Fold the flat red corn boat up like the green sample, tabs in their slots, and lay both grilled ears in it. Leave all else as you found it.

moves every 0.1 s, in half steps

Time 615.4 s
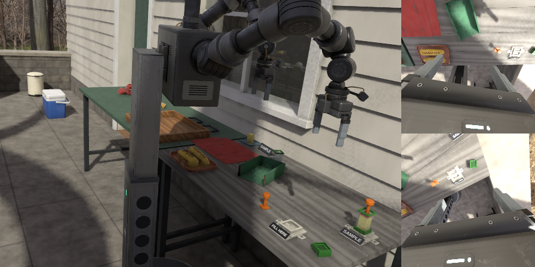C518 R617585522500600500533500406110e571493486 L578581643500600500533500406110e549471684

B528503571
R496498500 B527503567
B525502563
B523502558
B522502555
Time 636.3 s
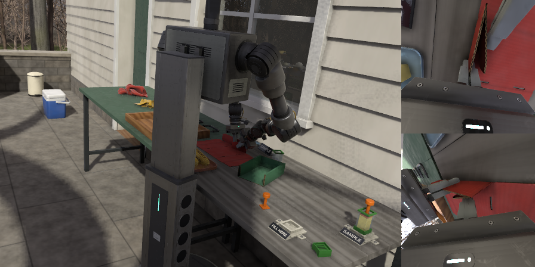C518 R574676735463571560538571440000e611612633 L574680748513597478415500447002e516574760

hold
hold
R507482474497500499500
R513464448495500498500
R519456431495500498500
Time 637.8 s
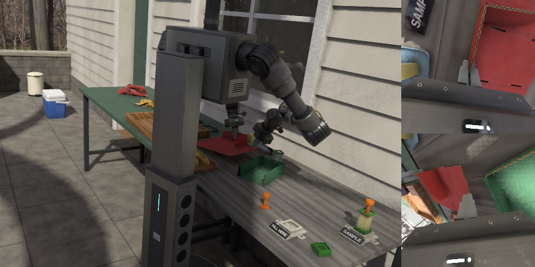C518 R589659690473586543545550427000e634605605 L573670749524590462415500447002e508571765

R500538489 L498450505475500484500
R486532514504500500500 L499468503483500489500
R477522530508502499500
R474512538511504500500
R473506536513504499500 L500504500502500499500
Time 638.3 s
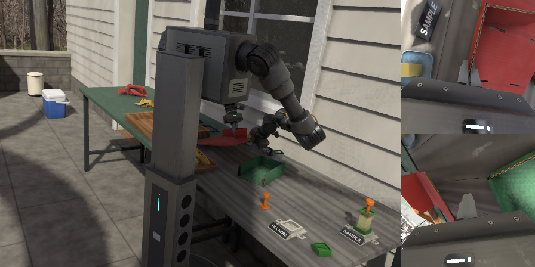C518 R585665695474584548544554429000e629609604 L573664749529584454415500447002e503569768

R476502528515506499500e479516489 L501518497508500505500
R480500520517506500500e480516475 L502536495517500511500
R485498516520506501500 L504548494523500515500
R484500515520506503500 L504554494527500515500
R485494516520508503500 L503552497527500515500
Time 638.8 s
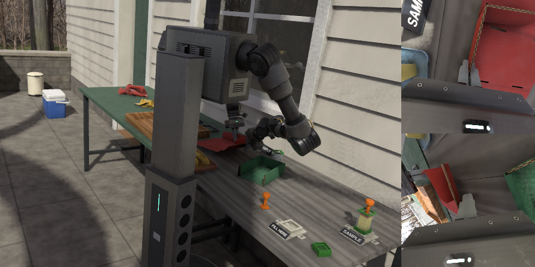C518 R580666700476576561540565435000e623614599 L574674748520593467415500447002e510571764

R483490517520510501500 L502552499527498515500
R480484520516510496500 L500542500519498510500
R475480524512510493500 L500532500511500507500
R470476533510510492500 L499516503
R465480539508510493500 L499514503502498499500
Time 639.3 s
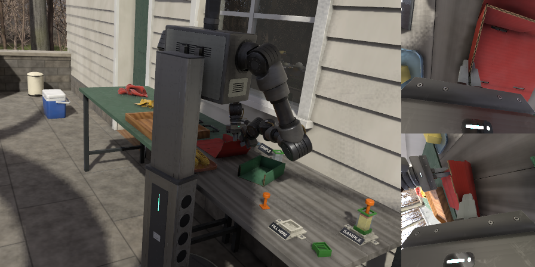C518 R574661706485569571538571440000e614619596 L574680747513597478415499448002e517574759

R464486546505510492500
R463492544502510489520
R470504535498508490500e463516538
R478514527495506491538e474508538
R487520522490502491500
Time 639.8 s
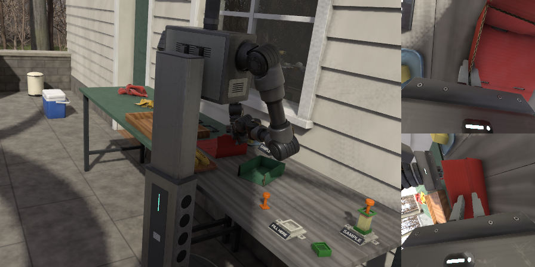C518 R568661714496570571539567437025e604624604 L574680748513597478415500448002e517574759

R488524519485500489534
R488526519481500488500
R487528522476500488509
R489522521475500486500
R489516521475498486500
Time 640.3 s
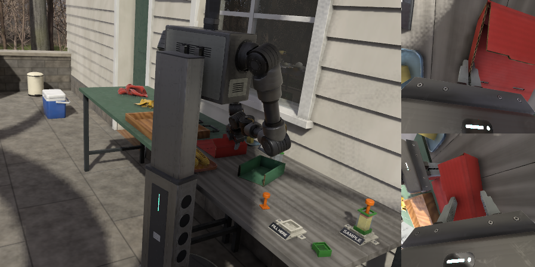C518 R565667718504581558546550426055e598624616 L574680748513597478415499448002e517574759

R492518518475498486500
R494524513475500484500
R497528508471500481500
R500528504466500479496
R503530501467500480500
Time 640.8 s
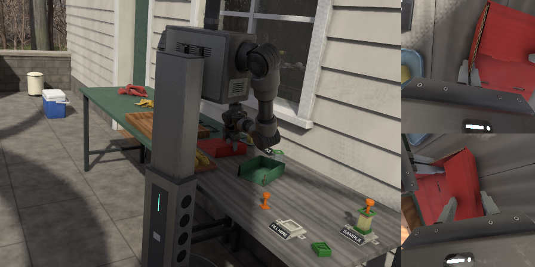C518 R564672720517591538552524418056e589623629 L574680748513597478415500448002e517574759

R504532500470500482492
R504532499475500484500
R506532498478500487488
R507532495481500490500
R507526495486500492491
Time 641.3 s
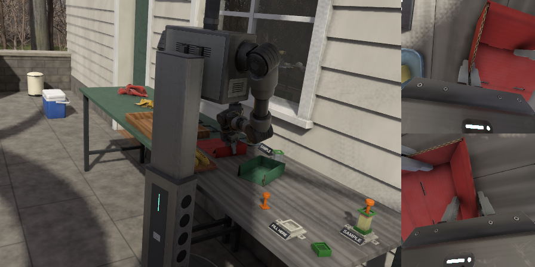C518 R564679719528594520553503415038e583620638 L574680748513597478415500448002e517574759

R507518495
R508510493497500499492
R509506490
R508504493498500501492
R507504491 L499508503
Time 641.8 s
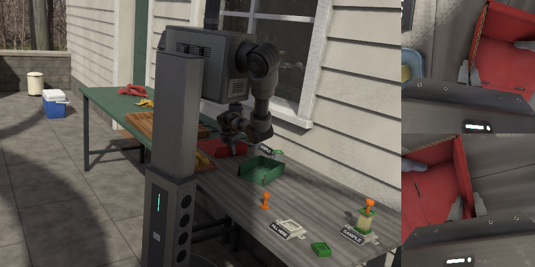C518 R565680718528594519553502415024e583620638 L574681748513597478415500447002e517574759

R505504492497500499490 L499504503
R505504492497500499490 L499502503
R505504492497500497490
R504504494495500498491
R503506497495500498493
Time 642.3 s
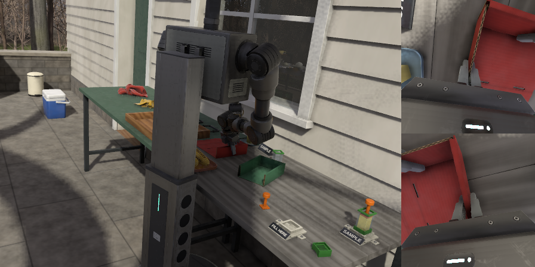C518 R566680717529594519553501415012e584620637 L574680748513597478415500447002e516574759

R501506497497500499494
R500504500498500501495
R500504500498500501495
hold
hold
R500510500500500500506
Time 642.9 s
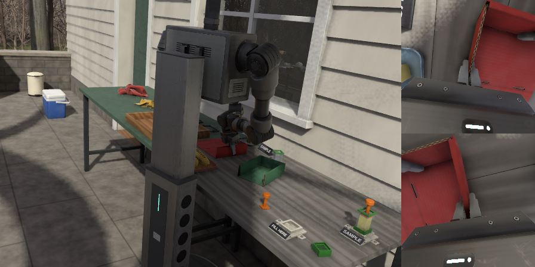C518 R566680716529594518553500415009e583620637 L574680748513597478415500447002e516574759

R500514500
R500518500
R500522500
R502520499500500500506
R502518499
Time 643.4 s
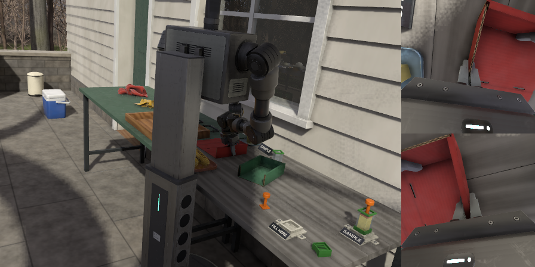C518 R566681716529594518553500415010e583620637 L574680748514597478415500447002e516574759

hold
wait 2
R502514499500500500490 L500502500500500500540
L500502500500500500540
L500502500500500500540
L501500502500500500540
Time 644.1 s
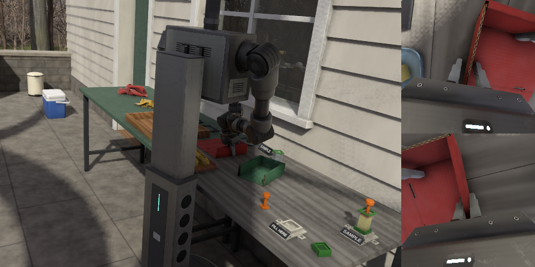C518 R566681716529594518553500415009e583620637 L574681748513597478415500447036e516574759

L501500502500500500527
hold
hold
hold
R502510499501500502500 L494496513505494496500
R502504499505500502500 L482486530514484492500
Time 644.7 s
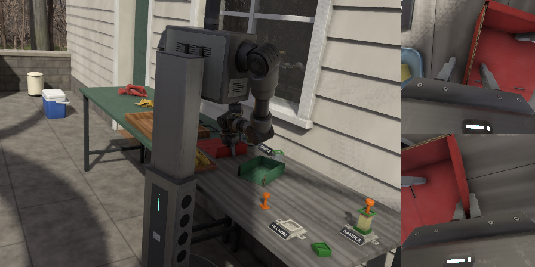C518 R566681716529594519553501415009e583620637 L573680748514597479416501446056e515574760

R502500499508500505500 L465474549524476489500
R502500499512500508500 L451466563527476488500
R502500499512500508500 L444470568525476488500e417474540
R502500499511500507500 L443484569520478490500e426480530
R500500500 L450500555511480494500
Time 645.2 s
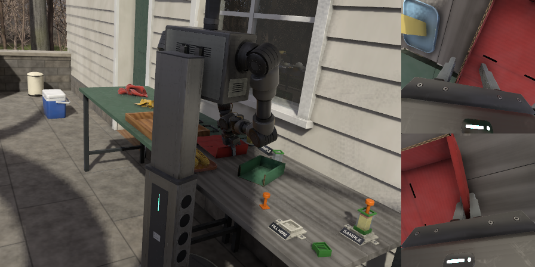C518 R566681716524593527553510416009e587622632 L562674763526597503429521432056e496569770

R500500500503500503500 L459514539503480497500
L464516513495478498500
L461512487490476497500
L465496464485474499500
L469482446476474505500
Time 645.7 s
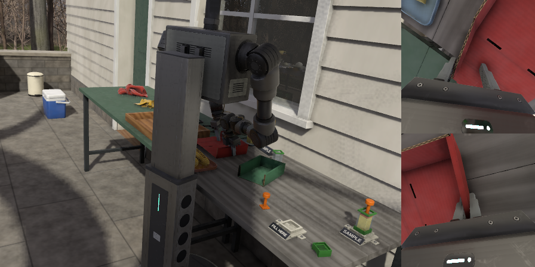C518 R566681716523593527553511416009e587622632 L552676765527596504445519419056e485571772

L478476442473478508500
L490480450477484507500
L496486456481488505500
L498490460482488503500
L502490454480486503500
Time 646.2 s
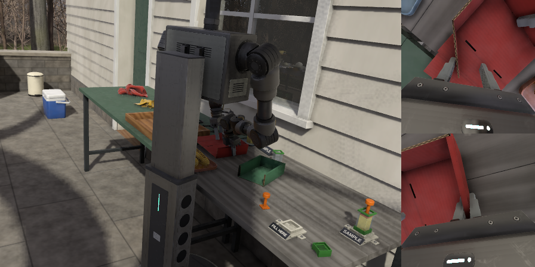C518 R566681716523593528552513416009e587622631 L549671753523597489457500409056e482570772

L511492444474480504500e509504496
L522494440469478503500
L532498443467476504500
L540498448465476505500
L548498456467474502500
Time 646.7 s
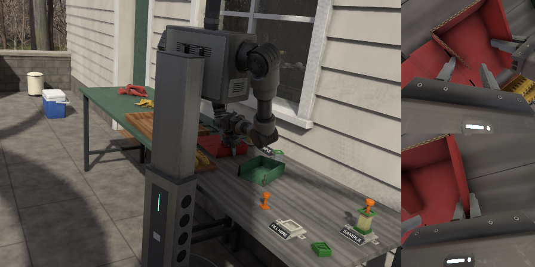C518 R566681716523593528552512416009e587622631 L555670739523592469476475406056e486574770

L554500467467474502500
L555500477469472503500
L557498487472472504500
L554498495472470506500
L539498500479476506500
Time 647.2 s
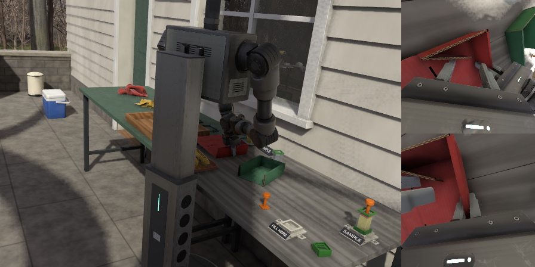C518 R566681716523593528552512416009e587622632 L568670734530583452500450413056e494580765

L518498502
hold
hold
hold
L479488525491488505500
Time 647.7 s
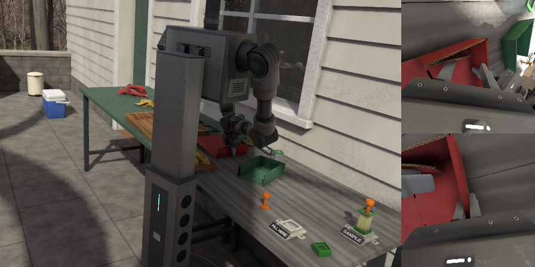C518 R566681716523593528552512416009e587622631 L571669734531581450505446416056e496581765

L460476552485476512460
L445470570480470516460
L445468570478470515460e455474521
L446468567478472515460
L445468570482472515469
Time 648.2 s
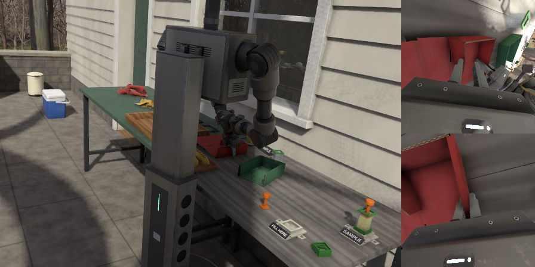C518 R566681716523593528552512416009e587622632 L559662750534576445531435430016e485576769

L440470572495482515500
L431472577509492514500
R499500498508500505500 L423474580518498514500
R501500497519500512500 L423478578520500514500
R503500497525500514500e541506461 L435502565517500511500
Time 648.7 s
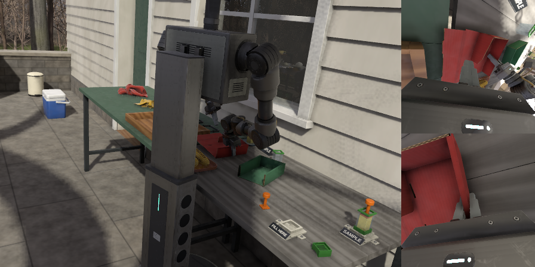C518 R566681716521593531552516416009e590623628 L543656767530582452544443431000e474567774

R503498497525500516500 L456528547512500508500
R502500499523500517500 L477542524
R502500499523500515500 L494542502
L507534480499500496500e502516493
R499498498506500504500 L515522466497498493500
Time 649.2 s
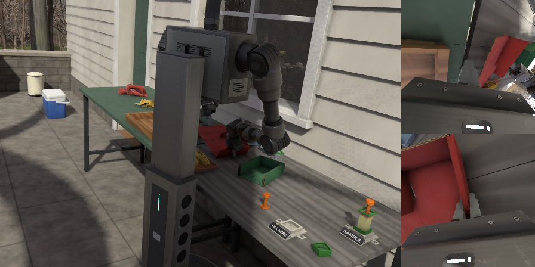C518 R567681716509586550549540422009e597623620 L535663775527586457546450427000e475569773

L521510460496496489500
R500500500499500498500 L519506461496494489500
R501502502488500492500 L514502474495494487500
R499500503477500485500 L506500483492494486500
R497500503470500482500 L502500489489494483500
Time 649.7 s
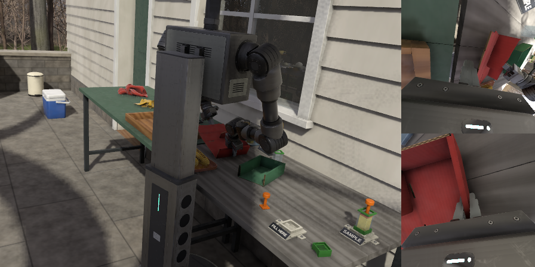C518 R567681716513589544550533420009e595623623 L540665766538581455543441431000e469573771

R497500503466500479500 L500500489487494483500
R499502503464500477500 L503496484489492483500
R500502500466502479500 L509490478493492481500
R501506497475502484500 L511484472496490484500
R501510497486502492500 L513480467499490487500
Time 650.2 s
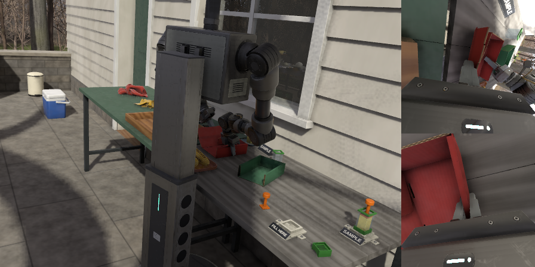C518 R566681717527594521554503416009e584621636 L541664762552571452538431439000e460577769

L517478459502490489500
L518480452505490490500
L521486449505490492500
L521490449509490495520
L519500459509492496500
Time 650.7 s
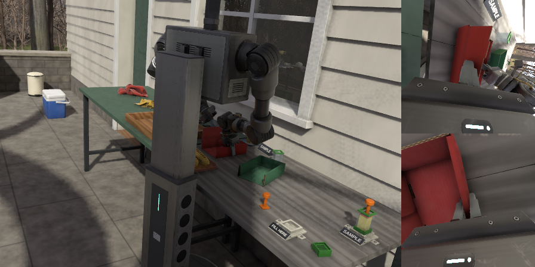C518 R566681717529594519553501415009e584620637 L546660751562568461538430439000e450579766

L514512469511496500538
L510522477513498506500
L512526481514500510536e520508501
L512528481518502513500
L512528481523502515512
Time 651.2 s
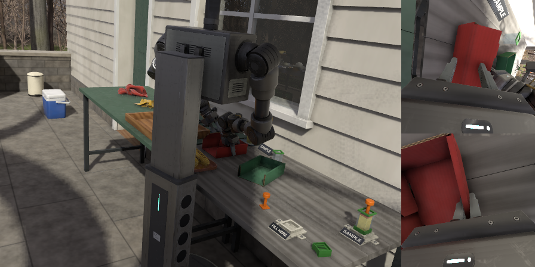C518 R566681717528594520553502415009e584621636 L548664746559575471543440432051e452582765

R502510499 L512522481523502515500
L512518481523500515500
R502510499500500500500 L511518483523500515500
L508524486526500518500
L504528494529502521500
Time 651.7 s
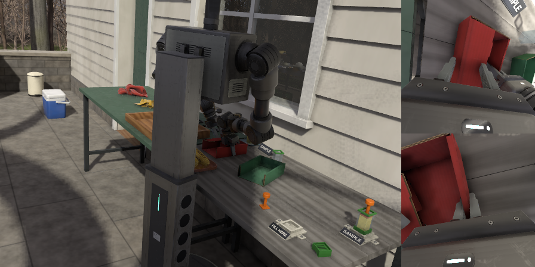C518 R566681717529594518553500415009e583620637 L550669742549586488549461422055e460585764

L501530497532502522496
L501532502531500520500
L499532503529500519492
L498530507526500518500e551514494
L497532508523500515496
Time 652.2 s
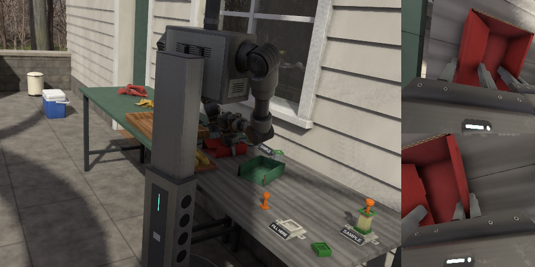C518 R566681717529594519553500415009e583620637 L551675741535593509553489416048e472589763

L497532508518500513500
L495528508512500510491
L493520509
L495512508503500503491
L493506511
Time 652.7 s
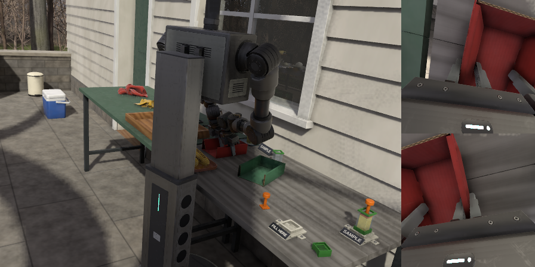C518 R566681717529594519553500415009e583620637 L550680743529594519554500416028e476592761

L495504508500502500492
L493504511
L492504512501500502490
L493504511501500504490
L495506508503500503490
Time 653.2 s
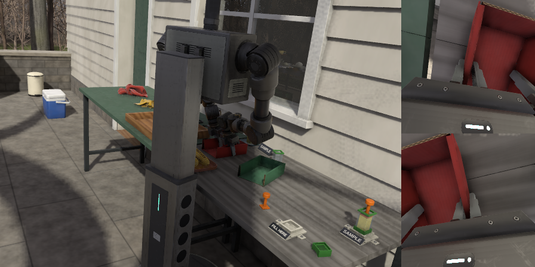C518 R566681717529594519553500415009e583620637 L549680744530594517553498415017e474591762

L497506508503500503491
L496506506503500503492
L497506503503500503494
L499506503501500502495
hold
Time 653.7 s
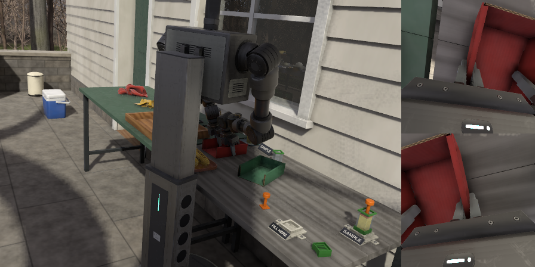C518 R566681716529594519553500415009e583620637 L548680745529594519553500415009e474591762

hold
hold
L500510500501500502506
L500514500
L500520500
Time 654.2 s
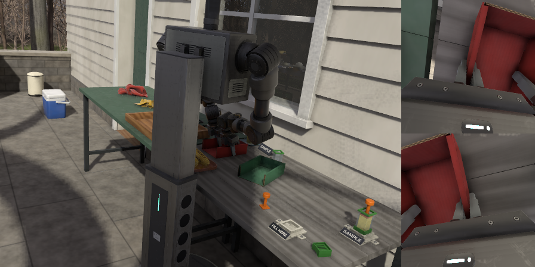C518 R566681716529594519553500415009e583620637 L548680745529594519554501416009e475591762

L500522500
L500520500498500501506
L500518500
hold
hold
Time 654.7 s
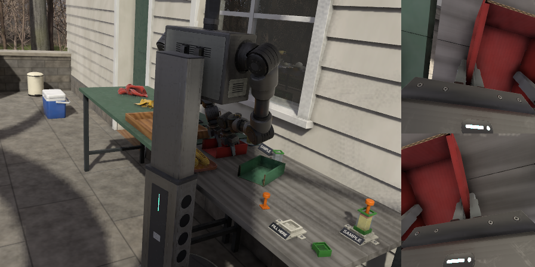C518 R566681716529594519553500415009e583620637 L548681745529594518554500416009e475592761

R501502502500500500525 L500506500500500500524
R501496502 L500498500500502500500
R503484503500492500500 L506484500499510498500
R506470504502484499500 L508470503499518498500
R503452503504472499500 L504452500501528497500e492462524
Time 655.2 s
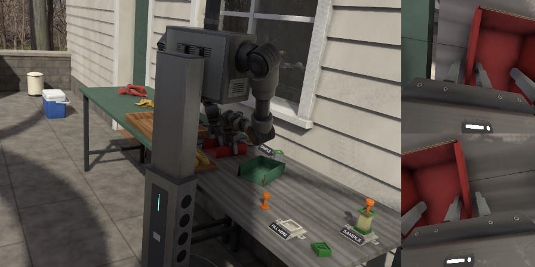C518 R567677717528594521559501419034e584621636 L549678745531594515546499411033e474590762

R499440503504464499500 L501438497500536496500
R497434503504458499500 L501434497500540496500
R498442501504460499466 L501440497499540496466
R498460501502474499500 L502460499499526498500
L500482500
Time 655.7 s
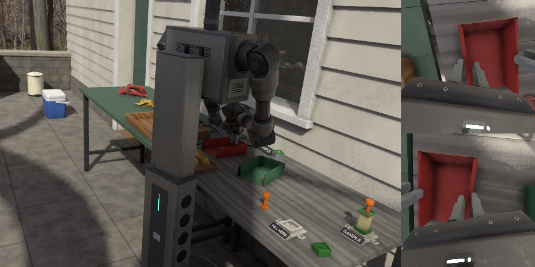C518 R566664718521593531580502440010e585623631 L549664745537593506519499402017e470580768

R501502502 L500504500
R501514502 L500514500
R500520500 L500520500
R499522498 L500522500
R499522498 L502520499
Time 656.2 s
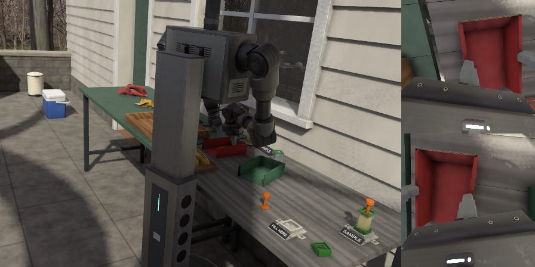C518 R566667718521593531580502440000e586623631 L549667745537593506520498402000e470581768

R501522497500500500500 L500524500
R501524497 L500524500
hold
hold
hold
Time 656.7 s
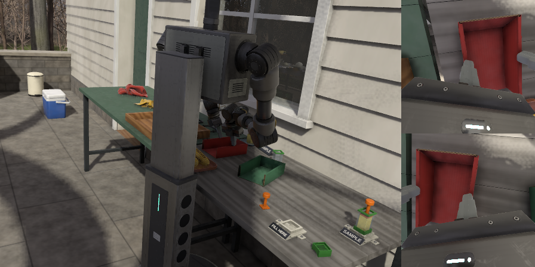C518 R566667718522592532580502440000e587622632 L549667745538592507520499402000e469582767

hold
R501504497 L500502500
R505484496496500501540 L499484498499504503540
R522470492504506505540 L496474491498514501540
R542462482514514508540 L494472479498526501540
R563468470521520511540 L488480468498536501540e497478508
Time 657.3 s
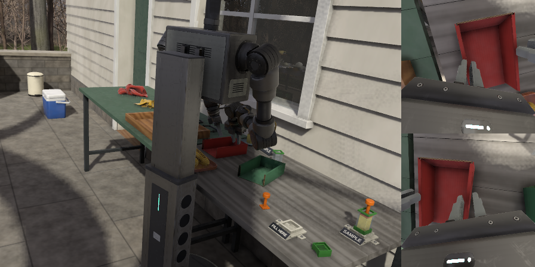C518 R571662716520592534577506437029e587624627 L549663743537593502511498401016e469579769

R573474468525524514528 L489488466498540501540e498482507
R582478467525524514500 L490494467498540501527
R580480470525524514500 L490496467498540501500
R579478470525524514500e531504429 L486494469498542501500
R576478469524524512500e526502433 L485494467498542501500
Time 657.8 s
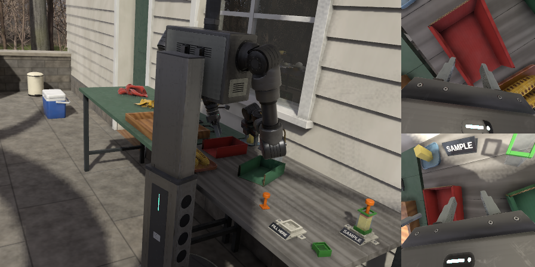C518 R590656708518585549561530426057e594627608 L546661735535593488476497403057e469576770

R570478469521522511500e515502439 L485494467498542501500
R557484474519518510500e502504448 L487494466498540501500
R537488486511512507500e501500470 L485494467498540501500
R521494494505506502500e503500484 L485494467498542501500
L486494469498542501500
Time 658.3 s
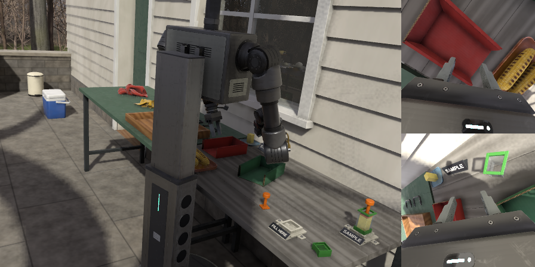C518 R602652703519580557548544424057e595628598 L542659726528593475443495418057e471574771

L486494469499540503500
L486494469499540503500
L486494469498540501500
L486494473498536501500
L487496477498528501500
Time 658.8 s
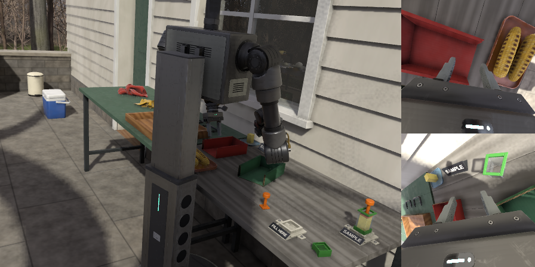C518 R602652703519580557548543424057e595628598 L538658719517593466418494443057e477573771

L492498486498518501500
L497498493498510501500
hold
L500500500
hold
hold
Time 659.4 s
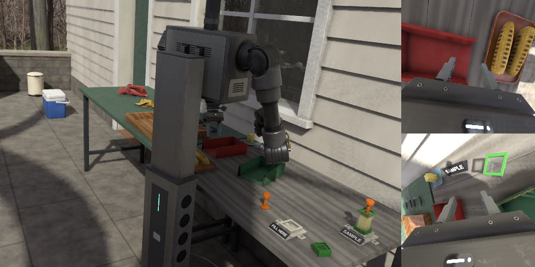C518 R602653703519580557548543424057e595628598 L537657717513592464414493450057e479573771

B496500500
B484500500
B468500500
R493496494502500499500 B454500500
B448500501
